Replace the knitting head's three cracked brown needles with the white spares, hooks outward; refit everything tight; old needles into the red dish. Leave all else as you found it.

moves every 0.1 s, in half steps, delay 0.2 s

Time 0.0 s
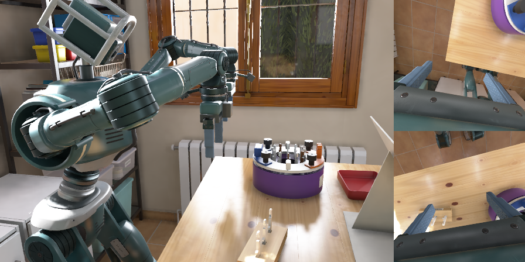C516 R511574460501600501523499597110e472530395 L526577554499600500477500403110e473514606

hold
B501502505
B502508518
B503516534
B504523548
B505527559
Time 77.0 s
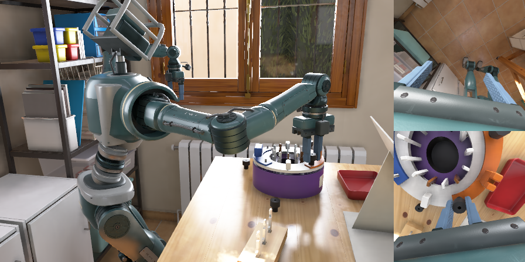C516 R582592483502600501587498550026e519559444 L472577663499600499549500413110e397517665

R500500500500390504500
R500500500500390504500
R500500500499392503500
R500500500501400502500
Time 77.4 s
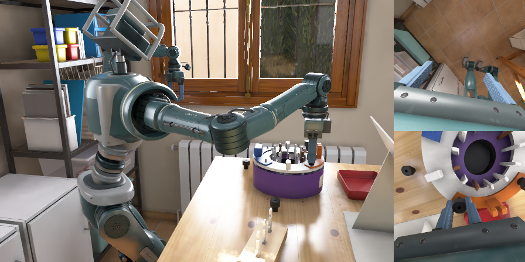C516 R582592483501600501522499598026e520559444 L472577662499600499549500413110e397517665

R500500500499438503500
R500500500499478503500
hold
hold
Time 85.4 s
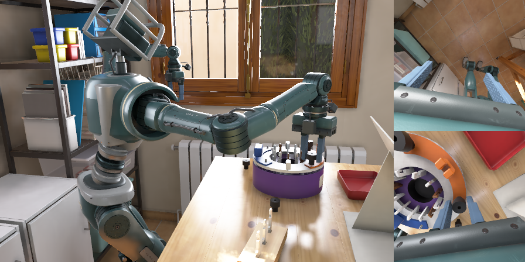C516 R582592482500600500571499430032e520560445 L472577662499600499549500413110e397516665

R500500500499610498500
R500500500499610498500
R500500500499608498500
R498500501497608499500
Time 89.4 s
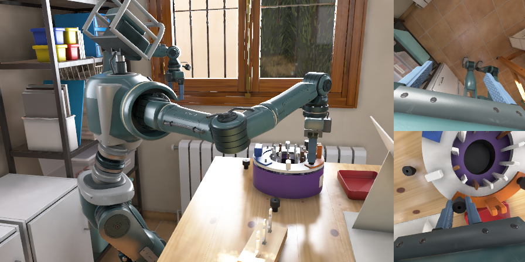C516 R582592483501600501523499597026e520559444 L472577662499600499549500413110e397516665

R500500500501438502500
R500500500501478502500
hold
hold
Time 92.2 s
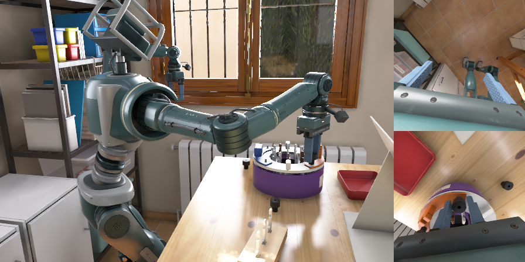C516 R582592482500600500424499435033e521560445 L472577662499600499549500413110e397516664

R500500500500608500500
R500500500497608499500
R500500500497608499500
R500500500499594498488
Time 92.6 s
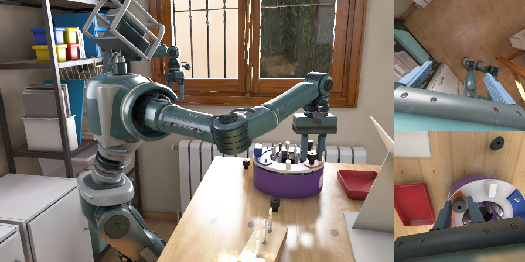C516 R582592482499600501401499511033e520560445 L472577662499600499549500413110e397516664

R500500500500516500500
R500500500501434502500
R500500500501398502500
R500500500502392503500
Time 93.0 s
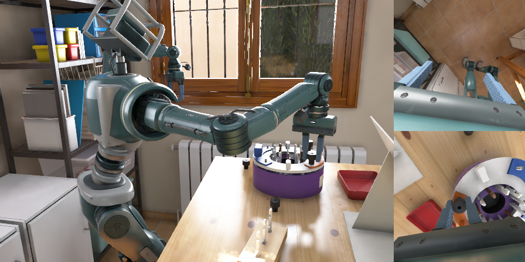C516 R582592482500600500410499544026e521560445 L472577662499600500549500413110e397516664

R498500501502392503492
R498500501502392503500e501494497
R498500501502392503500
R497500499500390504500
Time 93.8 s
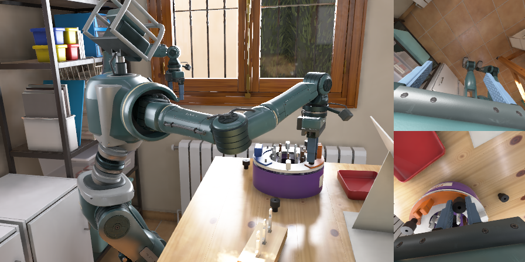C516 R582592482500600500462500407026e520560445 L472577662499600499549500413110e397516664

R499500498499392503500
R499500498501392502500
R499500498501392502500
R499500498499392503500
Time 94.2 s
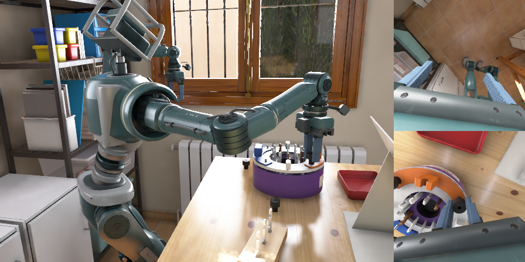C516 R582592482501600499542499409026e520560445 L472577663499600499549500413110e397516664

R499500498501392502500
R499500498502392503500
R499500498500390504500
R500500500501390502500e502494499
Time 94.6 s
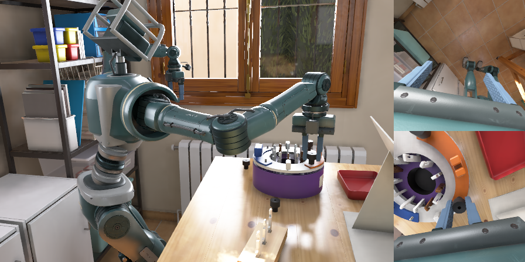C516 R582592483502600500595498469026e520560444 L472577663499600499549500413110e397516664

R500500500501392502500
R499500498500392504500
R499500498500392504500
R500500500500392504500
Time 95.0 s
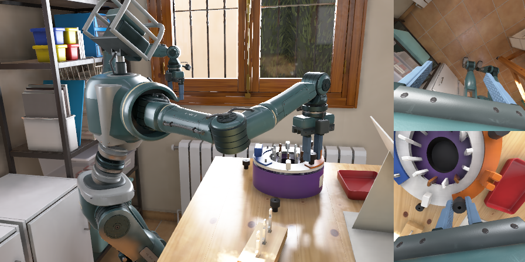C516 R582591483502600500591498540026e520559444 L472577662500600499549500413110e397516664

R500500500499392503500
R500500500501392502500
R500500500502392503500
R500500500499398503500
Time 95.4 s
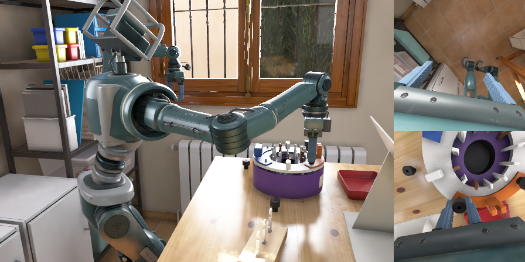C516 R582591483501600501533499595026e520559444 L472577662499600499549500413110e397516664

R500500500501436502500
R500500500501478502500
hold
hold
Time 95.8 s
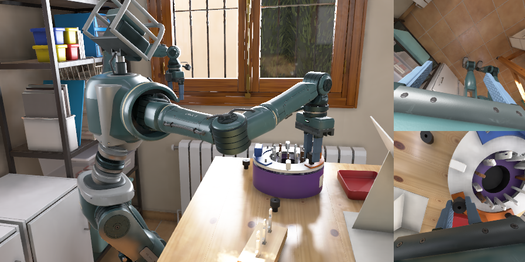C516 R582591482501600501465499594026e520560444 L472577662499600499549500413110e397516664

R500500500500546500510
R500500500500590500507
R500500500500606500500e499496498
R500500500500608500500 Le499508503
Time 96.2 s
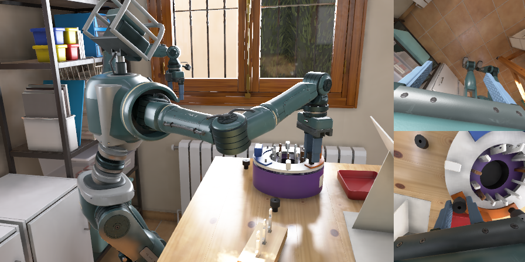C516 R582591482501600501487499599033e520560444 L472577662499600499549500413110e397516664

R500500500499608498500e502498499
R500500500497608499500
R500498500499608498500
R500500500499608498500
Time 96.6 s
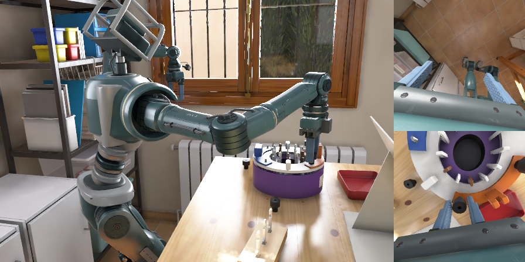C516 R582591482501600500564499577033e520560444 L472577662499600499549500413110e397517665

R500500500499608498500
R500502500499608498500
R500502500499608498500
R500500500500606500500
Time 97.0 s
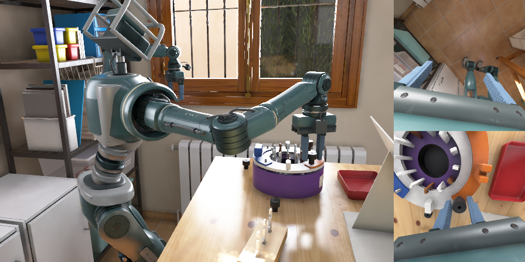C516 R582591482501600500599499516033e520560444 L472577662499600499549500413110e397517665

R500498500500606500500e502496499
R500500500499608498500
R499500498497608499500
R499500498497608499500
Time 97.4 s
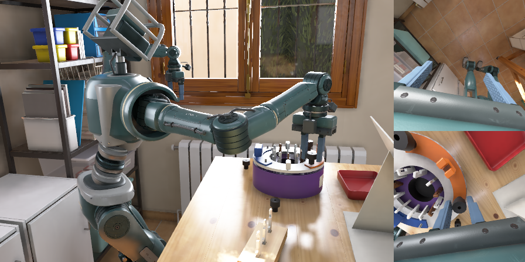C516 R582591482500600500573500431033e520560445 L472577662499600499549500413110e397517665

R500500500499608498500
R500500500499608498500
R500500500499608498500
R500500500497592499488
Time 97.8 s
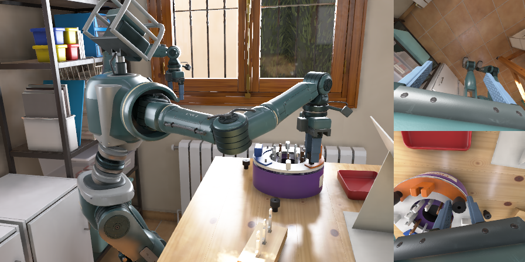C516 R582591482500600499509499400033e521560445 L472577662499600499549500413110e397517665

R500500500500516500500
R500500500501436502500
R500500500501398502500
R500500500501392502500e498494497
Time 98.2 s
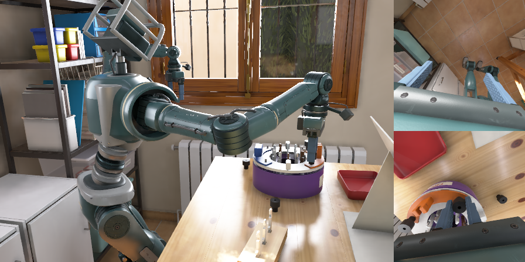C516 R582591482499600500465499406026e521560445 L472577663499600499549500413110e397517665

R500500500501392502493
R499500498501392502500
R499500498501392502504
R500500500501392502500
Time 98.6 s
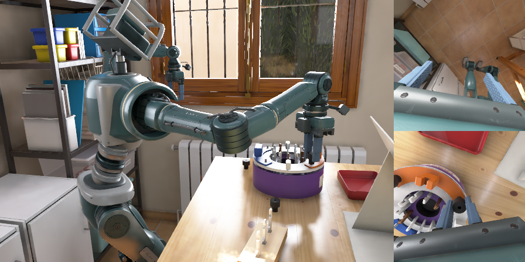C516 R582591482500600499544499410025e521559445 L472577662499600499549500413110e397516665

R500500500501392502500
R500500500502392503500
R500500500502392503500
R500500500502394503500
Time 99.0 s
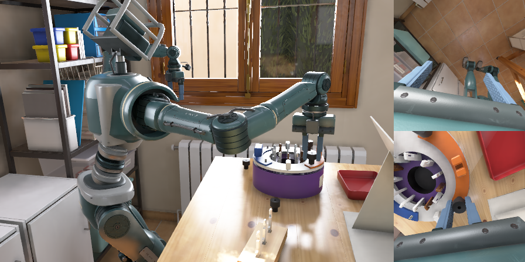C516 R582591482501600499592498462026e520559445 L472577662499600499549500413110e397516665

R500500500502392503500
R500500500502392503500
R500500500502392503500
R500500500502392503500
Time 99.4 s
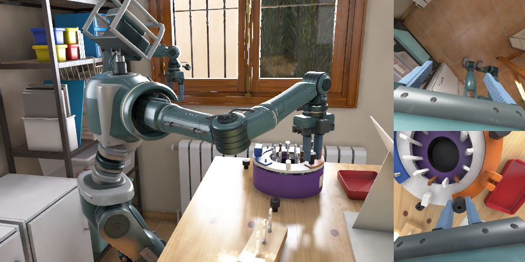C516 R582591482502600500586499551025e520560444 L472577662499600499549500413110e397516665

R500500500501392502500
R500500500501392502500
R498500501501392502500e502494499
R498500501501400502500
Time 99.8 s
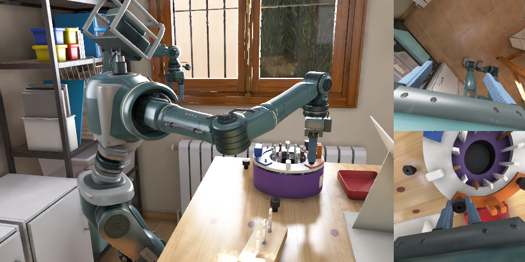C516 R582591482501600501522499598025e520560444 L472577662499600499549500413110e397516665

R500498500500438500500
R500494500
hold
R500498500500500500500
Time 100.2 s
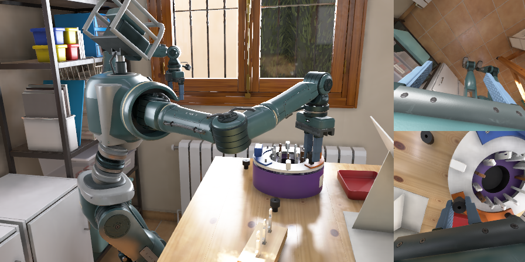C516 R582591482500600501465499594025e520559444 L472577662499600499549500413110e397516665

hold
hold
R499484498500508500500
R497470495500520500500
R489478483500552500500
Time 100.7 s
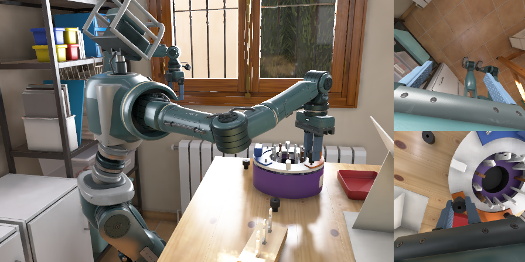C516 R582591482500600501464499593025e520559445 L472577662499600499549500413110e397516665

R482496471497584499500
R478510465497598499500
R476516463500600500500
R476520463500600500500
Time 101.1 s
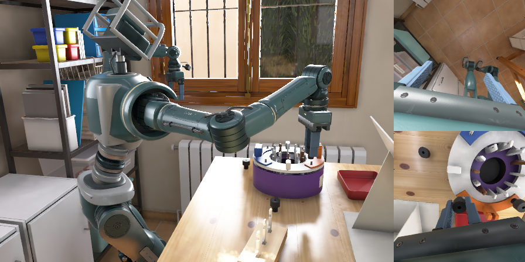C516 R580587479500600501502499600025e518558443 L472577662499600499549500413110e397516665

R476524463499600498500
R476526463499602498500
R478526465499602498500e461494475
R478528465499600498500e464496478
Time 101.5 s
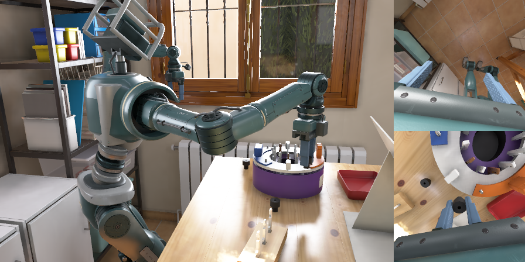C516 R575591471501600500571499571025e510557436 L472577662499600499549500413110e397516665

R478530465499600498500e466494479
R478532465499600498500e467494481
R478534465499602498500
R479536466499602498500
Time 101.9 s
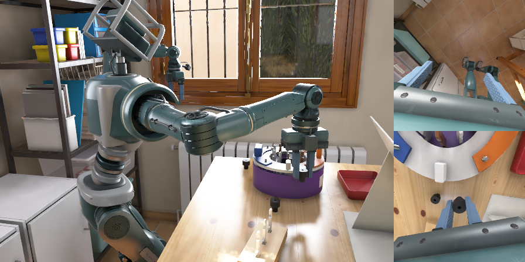C516 R570598463501600500600499502025e501555431 L472577662500600499549500413110e397517665

R478538469500600500500
R479542471500596500500
R484544475497586499500
R490540485497552499500
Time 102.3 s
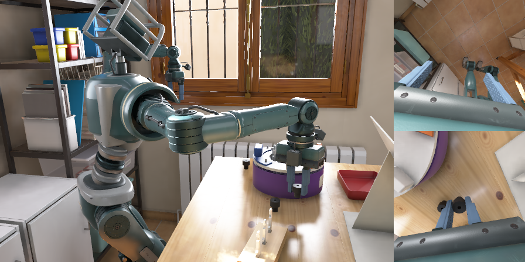C516 R565606455500600500573499431025e494553428 L472577662499600499549500413110e397517665

R496532493500518500500
R499516498
hold
R500500500
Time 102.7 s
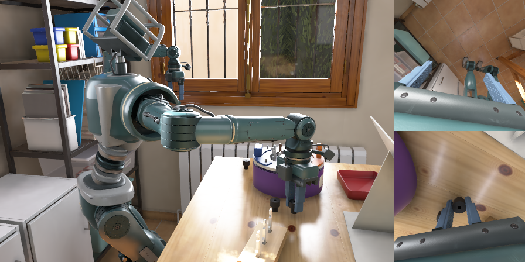C516 R562615452500600499539499408025e491552427 L472577662499600499549500413110e397517665

hold
hold
R500504500
R500510500
R500512500500502500500
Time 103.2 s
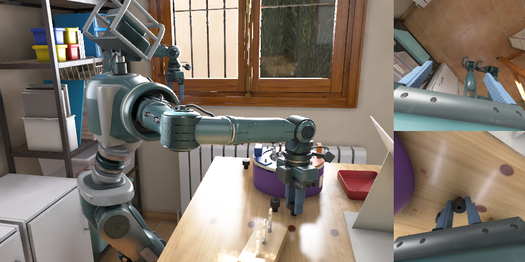C516 R562615451500600499539499408025e491552427 L472577662499600499549500413110e397517665

R500510500
R500500500500500500500
hold
hold
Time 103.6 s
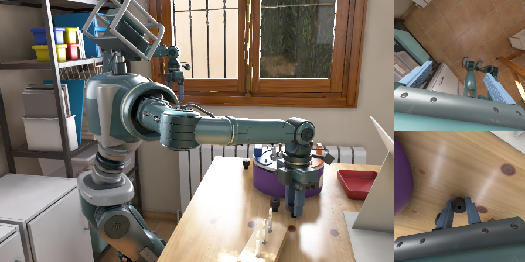C516 R562616451500600499538499407025e492552427 L471577663500600499549500413110e397517665

hold
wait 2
R500500500500500500513
hold
hold
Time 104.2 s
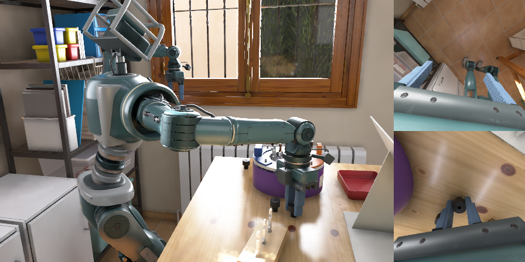C516 R562616451500600499538499408025e491552427 L472577662499600499549500413110e397517665

hold
R501494502
R501476502
R500450500500504500500
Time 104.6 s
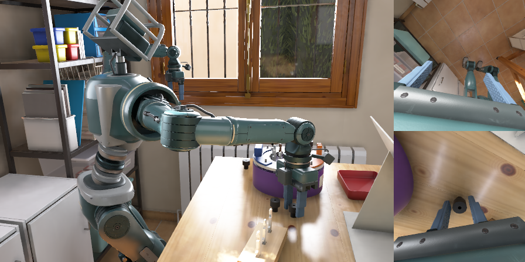C516 R562616451500600499538499408038e491552427 L472577662499600499549500413110e397517665

R500418500499516498500
R502394503499530498500
R504382510500542500500
R505392511500544500504
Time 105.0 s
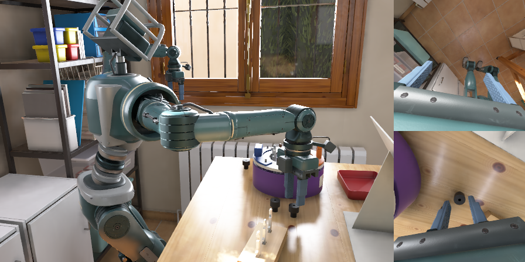C516 R562605452500600499533499406038e491551427 L472577662499600500549500413110e397517665

R504430510498532501500
R503464508499520503500
R504476507501514502500
R504478507500512500500
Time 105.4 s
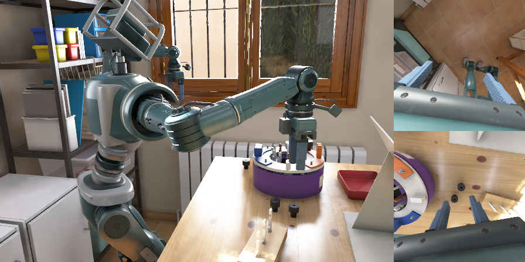C516 R563584454500600499506499400042e496552429 L472577662499600499549500413110e397517665

R503478508500512500500
R502478506500512500500
R503476505499512498500
R504476507497512499500
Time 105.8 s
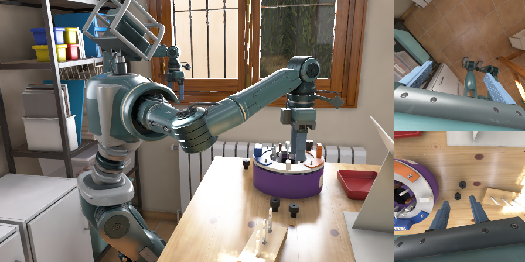C516 R564579455500600500496500400042e499553430 L472577662499600500549500413110e397517665

R504476507498512501500
R505476508500514500500
R507472515500516500500
R507470519500520500500
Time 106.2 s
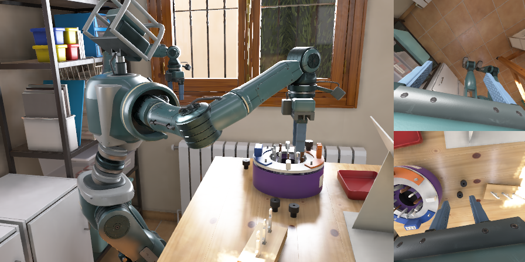C516 R564573456499600499486499401042e501550432 L472577662499600499549500413110e397517665

R509470522499524498500
R509468522499524498500e500440514
R509468522502524499500e494434516
R509470522502522499500e496436519
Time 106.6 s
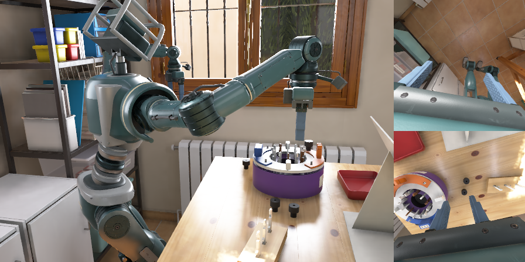C516 R566567460499600499471499404042e503543434 L472577662499600500549500413110e397517665

R517468539499538498500e497416537
R531464575499568498500e511388569
R542474604499590498500e528400589
R548502614501598497500
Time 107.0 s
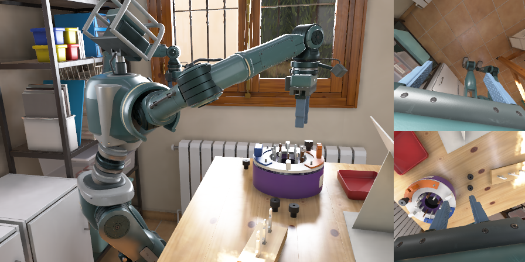C516 R568560465499600499450499413042e502526439 L472577662499600500549500413110e397517665

R549532611501598497500e549464581
R545550604501596497500e551480577
R541564599501594497500e551498569
R539574591501590497500e554516558
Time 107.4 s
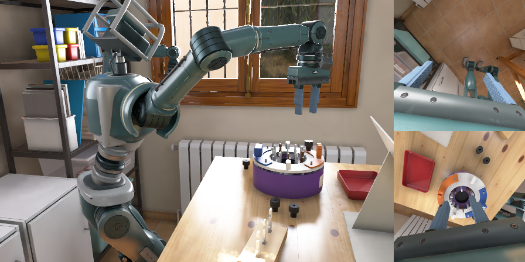C516 R578560489499600499406499467042e511510459 L472577663499600500549500413110e397517665

R533576578501580497500e550526546
R526570559501562497500e539524539
R517558539502540499500
R508538521502518499500
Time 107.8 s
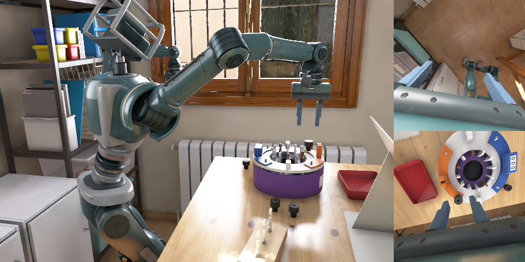C516 R587575509499600500406499533042e522512473 L472577663499600500549500413110e397517665

R504522507
hold
R500502500500500500500
hold
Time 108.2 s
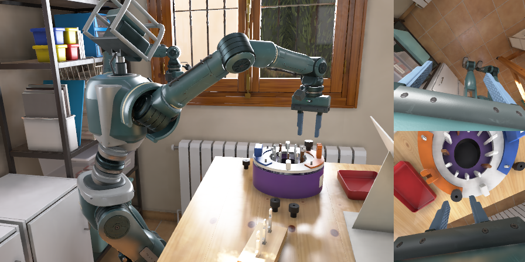C516 R589583514499600501413499550042e526515477 L472577663499600499549500413110e397517665

hold
R499510491500524500493
R499520484499544498500
R499530487499532498500
R500534496500510500500
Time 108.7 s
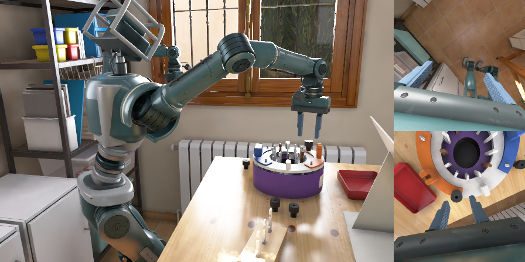C516 R589584514499600501415499552042e526515477 L472577662499600499549500413110e397517665

R502528499
R502518499
R500508500500500500478
hold
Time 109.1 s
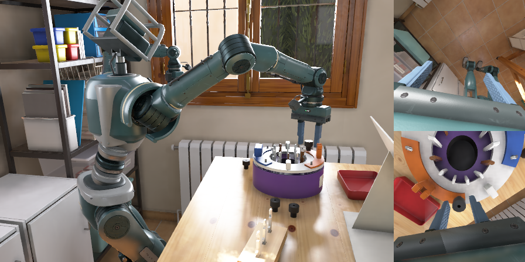C516 R589591512499600501426499567039e527516477 L472577662499600499549500413110e397517665

hold
R500500500500492500500
R500500500500454500500
R500500500501412502500e505518482
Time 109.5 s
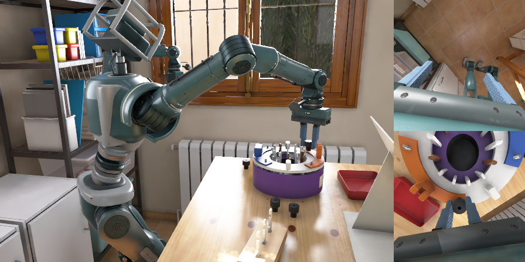C516 R589593512499600501426499567026e527516477 L472577662499600499549500413110e397517665

R500500500501394502500
R500500500502390503500
R500500500502390503500
R500500500502392503500e506522484
